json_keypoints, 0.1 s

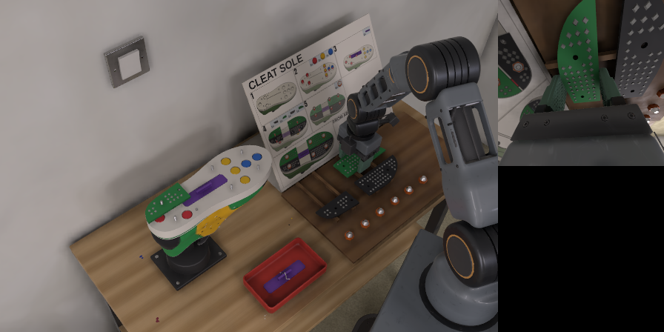R 402 -297 32, 1 0 -100, -95 33 -1, 55. Camera 141 633 1118, 34 -54 -77, -85 -52 -1
{"arm": {"points": [401.6, -297.1, 151.9, 437.8, -309.5, 32.2, 367.2, -285.1, 31.6]}}

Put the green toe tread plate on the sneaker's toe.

{"arm": {"points": [401.6, -297.1, 164.8, 434.9, -308.6, 45.1, 370.0, -286.1, 44.6]}}
